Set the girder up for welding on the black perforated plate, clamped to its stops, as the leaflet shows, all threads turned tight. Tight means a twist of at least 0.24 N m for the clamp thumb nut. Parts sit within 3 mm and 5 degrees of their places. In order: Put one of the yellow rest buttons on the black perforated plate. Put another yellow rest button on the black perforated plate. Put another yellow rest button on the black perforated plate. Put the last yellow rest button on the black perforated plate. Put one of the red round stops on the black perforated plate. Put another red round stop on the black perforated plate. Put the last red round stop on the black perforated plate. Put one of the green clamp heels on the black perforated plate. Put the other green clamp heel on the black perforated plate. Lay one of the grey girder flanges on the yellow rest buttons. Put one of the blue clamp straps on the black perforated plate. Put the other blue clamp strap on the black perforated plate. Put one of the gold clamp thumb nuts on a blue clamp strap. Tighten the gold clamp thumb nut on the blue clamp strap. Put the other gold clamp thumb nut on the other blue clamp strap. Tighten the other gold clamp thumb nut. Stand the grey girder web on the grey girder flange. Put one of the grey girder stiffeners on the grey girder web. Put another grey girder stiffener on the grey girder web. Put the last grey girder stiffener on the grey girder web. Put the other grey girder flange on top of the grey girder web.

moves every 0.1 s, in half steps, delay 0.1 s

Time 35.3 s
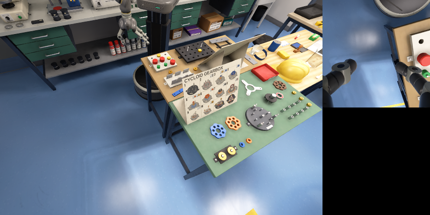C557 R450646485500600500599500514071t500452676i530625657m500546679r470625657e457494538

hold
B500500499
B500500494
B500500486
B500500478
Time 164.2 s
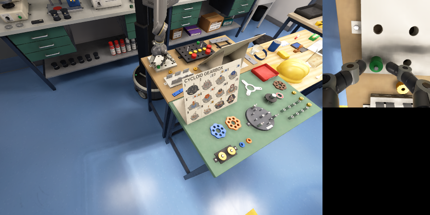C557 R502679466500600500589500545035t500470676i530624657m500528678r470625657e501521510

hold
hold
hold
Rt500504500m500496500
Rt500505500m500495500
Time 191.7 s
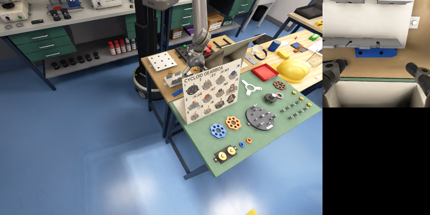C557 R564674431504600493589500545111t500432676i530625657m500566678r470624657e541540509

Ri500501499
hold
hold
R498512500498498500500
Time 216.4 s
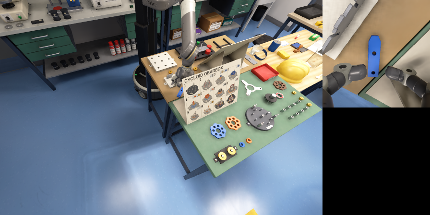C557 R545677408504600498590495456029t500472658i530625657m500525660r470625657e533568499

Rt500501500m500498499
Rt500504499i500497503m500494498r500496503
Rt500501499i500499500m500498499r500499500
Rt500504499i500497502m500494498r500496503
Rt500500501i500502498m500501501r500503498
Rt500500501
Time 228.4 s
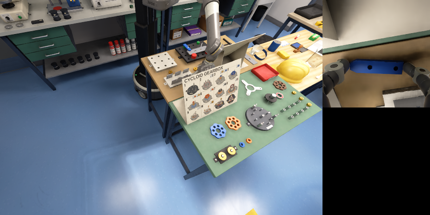C557 R584685428501600493403499476099t500438676i530612667m500560678r470608670e570576522

Ri500498502
R500496500t500499500i500499500m500501500
R500492500
R500482500i500504497r500503498
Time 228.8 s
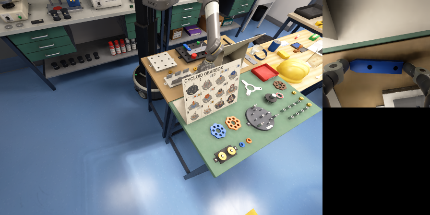C557 R584684428501600493403499476100t500438676i530610668m500561678r470608670e571575522

R500474500i500508494r500510493
R500466500i500510492r500513491
R500464500t500499500i500509493r500512491
R500476498i500506495r500507494
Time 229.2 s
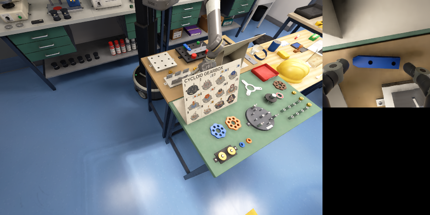C557 R584678428501600493403500476100t500438676i530621660m500561678r470620661e571571523

Ri500503497r500504496
Ri500501499
R500500500i500504496
R500498502500498500500t500504500i500504496m500495500r500501499
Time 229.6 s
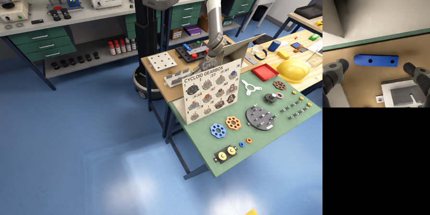C557 R584677427501600493403499476101t500437676i530621660m500561678r470624657e571570523

R500494500502484500500t500512500m500487500
R500490500502466500500
R498490500502444502500m500488496
R498492502501426504500t500505500m500488489e490486490
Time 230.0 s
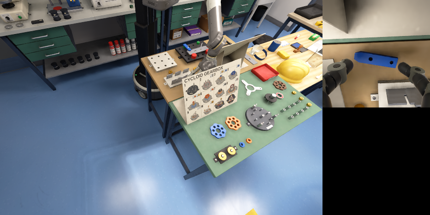C557 R584675428502600495412499452077t500447676i530620661m500548677r470624657e569568521

R500496500501416504500t500505498m500486483e488490490
R500498502503414504500t500510490m500488487
R498500502501414504500t500512485m500490493
R498500500499414504500t500512484m500490498
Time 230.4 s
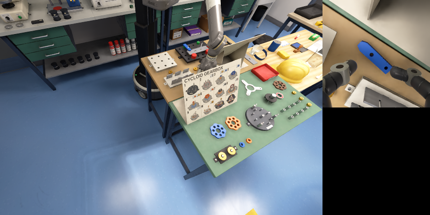C557 R584675428502600497460498408050t500458668i530620661m500531660r470624657e566565519

R500502502499416504500t500510490m500495500
R500506502499422504500t500506495m500495500
R500510500499440504500t500504499
R500512500500462502500t500504501
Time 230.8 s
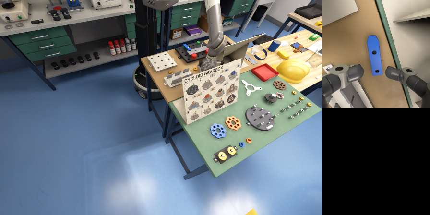C557 R584676428501600496516496401032t500468657i530620661m500524660r470624657e564563517

R500508500500480500500t500504501
R500502500500494500500t500506501
Rt500504500i500504496m500498499r500499501
Rt500503500i500505496m500499500r500501500
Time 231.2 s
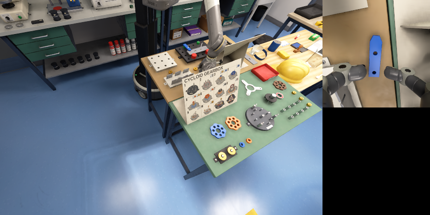C557 R584677428501600497525497403026t500474658i530620661m500523660r470624657e563563516

R498502500t500500499i500504496m500497499r500499501
R498514500500502500500t500501500i500503497m500501500r500501500
R500526500i500505496
R500536500500502500500i500503497e502528500
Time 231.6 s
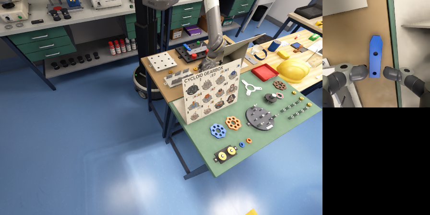C557 R584679428501600497524497403024t500474658i530620661m500522659r470624657e563564516

R500538500e502530500
R500534502i500505496
R500526500i500505496
R500516500
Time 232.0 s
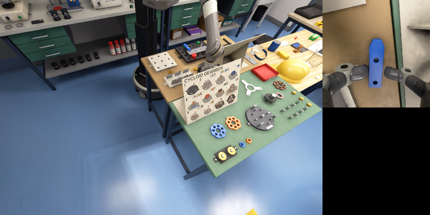C557 R584687428501600497524497403025t500475658i530622659m500523660r470625657e563571515

R500508500
R500504500
Ri500501499
hold
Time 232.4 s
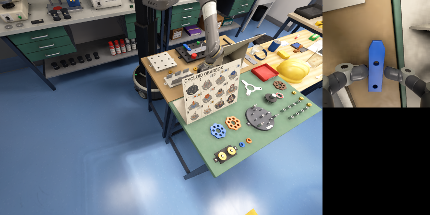C557 R584689428501600497524497403025t500475658i530624657m500523660r470625657e563572515

hold
Rt500505500m500496500
hold
Rm500496500
Rt500499500m500496500
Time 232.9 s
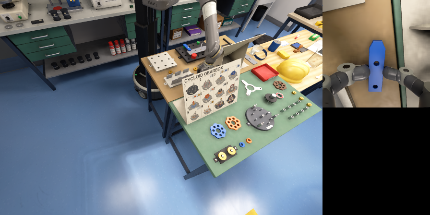C557 R584688428501600497524497403019t500478658i530625657m500520660r470625657e563572515

Rt500501498i500499501m500496498r500499501
Rt500506496i500495504m500488494r500493506
Rt500512493i500493506m500482489
Rt500513493i500493506m500480488r500492506
R500498500t500514493i500492506m500479488r500492506
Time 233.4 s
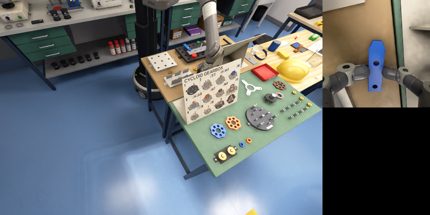C557 R584689428501600497524497403018t500478658i530619662m500519660r470618663e563572515

R500496500i500492506r500492506
R500490500i500492506r500492505
R500484500i500492505r500492505
R500470500i500492505r500492505
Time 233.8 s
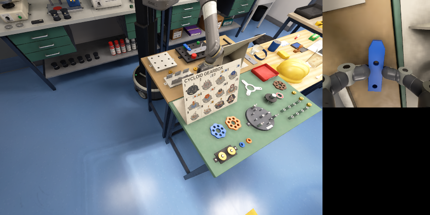C557 R584687428501600497524497403018t500478658i530609669m500519660r470608669e563571515

R498450502r500492505
R491424508i500494503r500492504
R480402514
R462408526i500496502r500495502
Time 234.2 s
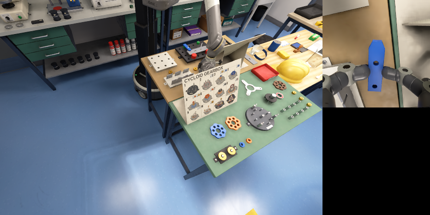C557 R582672430501600496524496403018t500478659i530601674m500519660r470598675e564557518

R443440542500502502500i500496502r500496502e505416534
R448472565502510502500e512430542
R467490592502522502500
R491496610502532502500
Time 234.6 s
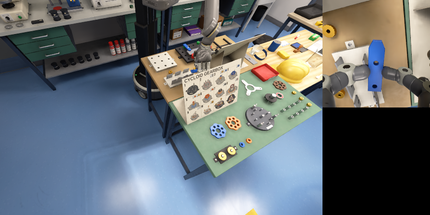C557 R572663443501600496516496401018t500478659i530597675m500519660r470595676e567539528

R508498621502538502500i500498501
R520498620502542502500
R526500619504542501500e542474588
R531500618504542501500
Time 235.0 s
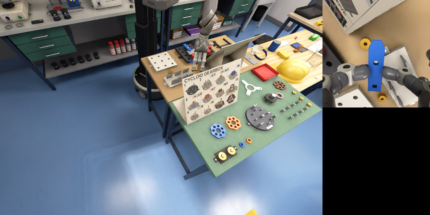C557 R575663466500600497489497401018t500478659i530596676m500519660r470594677e572531542

R533500616502544502500
R535500617502544502500
R537500617504542499500
R537500615502542500500
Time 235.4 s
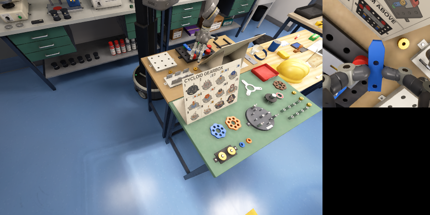C557 R582663492499600498457498410018t500478659i530596676m500519660r470594677e580526562

R537500615502544500500e518496602
R537500615502544500500e515500605
R537504615502542500500e508502602
R537506613502542500500e501504600
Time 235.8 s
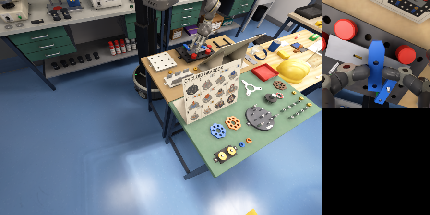C557 R591664521500600499427499432018t500478659i530596676m500519660r470594677e583524590

R536510611502540500500e497510596
R531514594502534500500e495510580
R521518565502524500500e500516553
R509516533502514500500
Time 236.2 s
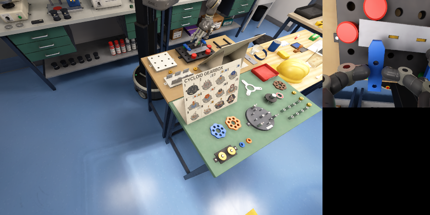C557 R598666540500600500413500452018t500478659i530596676m500519660r470594677e583526606

R502508512
hold
hold
hold
R500502498502498498500
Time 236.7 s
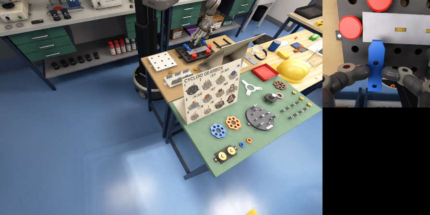C557 R598668542500600500411500455018t500478659i530596676m500519660r470594677e583528609

R500506498501498496500
R499510496
R500512498
R500516500
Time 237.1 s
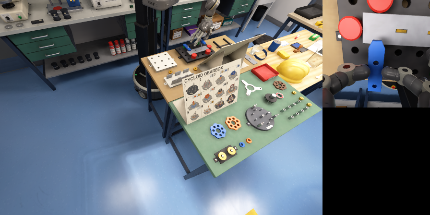C557 R598670542502600501411502454018t500478659i530596676m500519660r470594677e584528607

R500518500t500515491m500480489
R500518500
R500516500
R500512500
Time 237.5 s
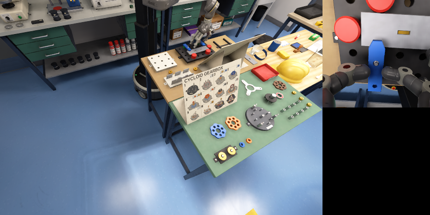C557 R598674542502600501411502454018t500478658i530596676m500519660r470594677e586531606

R498512500
hold
R500506498
hold
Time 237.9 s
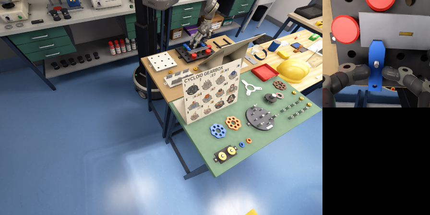C557 R598675542501600499411500455018t500478658i530597676m500519660r470594677e586532608

hold
hold
Rt500507496i500499500m500489495
Rt500501500i500500501m500499500
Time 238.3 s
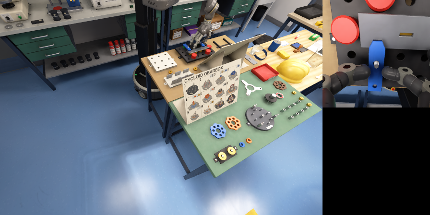C557 R598675542501600499411500455018t500478658i530597676m500519660r470594677e586533608

Rt500498500i500500501m500501500
Rt500497500i500499500m500503500
Rt500495500m500505500
Rt500495500i500506496m500505500r500509496
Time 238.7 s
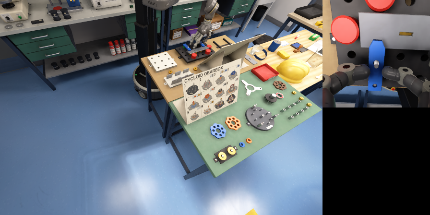C557 R598675542501600499411500455021t500476659i530599675m500521661r470594677e586532607

Ri500514491r500517491
Ri500514491r500522486
Ri500517488r500519487
Ri500518485r500513490
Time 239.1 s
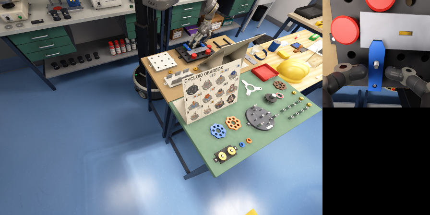C557 R598676542501600500411501455029t500473658i530612666m500525661r470613666e587532606

Ri500510492r500507494
R500498500r500503497
R500492500t500501500r500505496
R498486500i500499501
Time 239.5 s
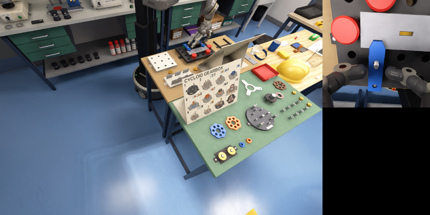C557 R598675542502600501411502454030t500472658i530625656m500525661r470620661e586531606

R498478500
R500470500r500501499
R497454496
R492430489
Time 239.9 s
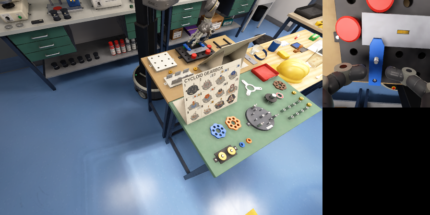C557 R598670542502600501411502454029t500473658i530625657m500525661r470625657e583526607

R479428474
R457448449500500502500
R452478440499500504500e499490464
R459504449e511510465
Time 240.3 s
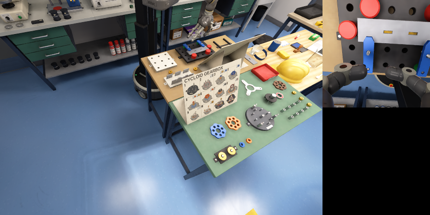C557 R592656534502600500411502454029t500473658i530625657m500525661r470625657e578518602

R474514471e513514473
R489508488500500502500e508506488
hold
hold
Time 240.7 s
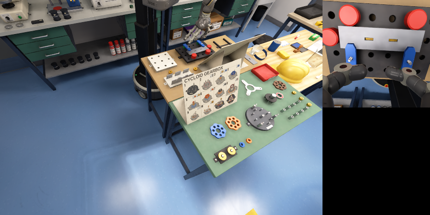C557 R587658528500600500411500454029t500473658i530625657m500525661r470625657e580520599

hold
Rt500497502m500502502
Rt500485512m500516512
Rt500462520m500540519
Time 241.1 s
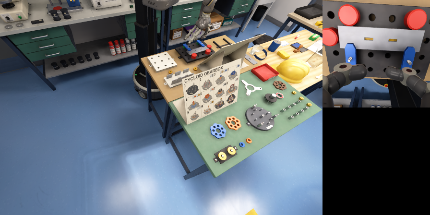C557 R587658528500600500411500454038t500469662i530625657m500530665r470625657e580520599

Rt500447516m500550515
Rt500454506m500542505
Rt500473499m500526498
Rt500484497m500514498
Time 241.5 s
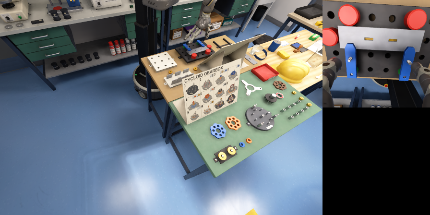C557 R587658529500600500411500454139t500418679i530625657m500581680r470625657e580520599

Rt500492498
hold
R492500491t500507499m500491500
R481500477t500511500m500488500
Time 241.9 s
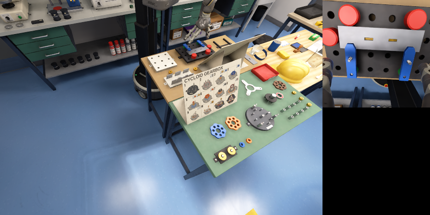C557 R587658528500600500411500454152t500410677i530625657m500588679r470625657e580520598

R465500458t500510499m500490499
R449500439t500509499m500491499
R437500427t500508499m500490499
R433500419t500507500m500489500
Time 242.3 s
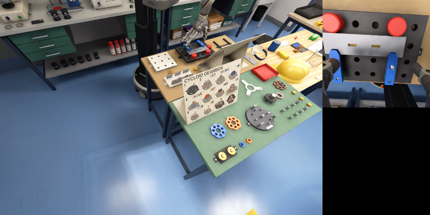C557 R576658516500600500411500454126t500423676i530625657m500573678r470625657e580520585

R433498417t500506500m500488500
R431498418t500507500m500488500e493510422
R431500420t500507500m500488500
R431500420t500508500m500488500
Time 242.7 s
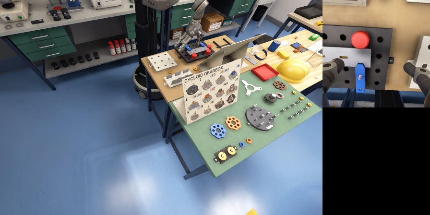C557 R561658498500600501411500454104t500431676i530625657m500558678r470625657e578521567

R431500418t500508500m500488500
R433502417t500509500m500488500
R433508419t500509500m500488500
R433512419t500510500m500488500e477530423
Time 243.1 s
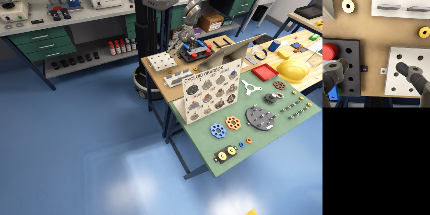C557 R546659480500600501411500454080t500440676i530625657m500543678r470625657e573525549

R433518419t500510500m500488500e475536423
R434524421t500509500m500495500e470540422
R439536430t500511500m500495500
R450552441t500512500
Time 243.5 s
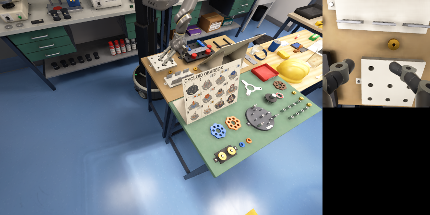C557 R532665463500600501411500454059t500451676i530625657m500534678r470625657e567534531

R465556458t500512500
R482546479t500512499
R495530495t500505499i500498502m500491498r500498501
R500512500t500503500i500500501m500499500r500500499
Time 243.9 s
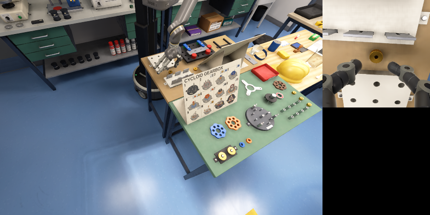C557 R527675457500600501411501454043t500464676i530624657m500529678r470624658e563543523

Rt500505499i500499501m500494499r500499500
Rt500503500i500500499m500504501r500502499
Ri500501499r500501500
R502506502i500505496
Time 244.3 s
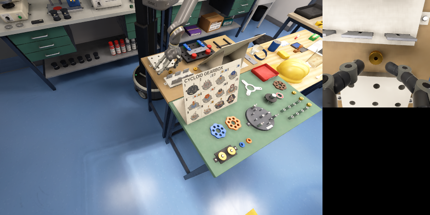C557 R527675457500600500411500454039t500467676i530621660m500529678r470625656e563543523

R500518502498502500500
R500526500i500502498
R500530500
R500530500
